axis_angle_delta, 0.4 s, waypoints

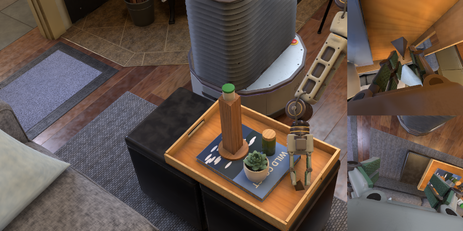R 506 -37 854, 0 0 -100, 0 100 0, 112. L 672 668 453, 70 45 -56, -54 84 -1, 30. Camera 1507 1053 1704, -47 -53 -71, -64 76 -14

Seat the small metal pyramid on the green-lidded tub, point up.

right position: 0.0 0.0 0.0; rotation: 0.87 -0.50 -0.05 0.1
left position: 0.0 0.0 0.0; rotation: 0.94 0.34 0.08 0.3; gripper: 0.0
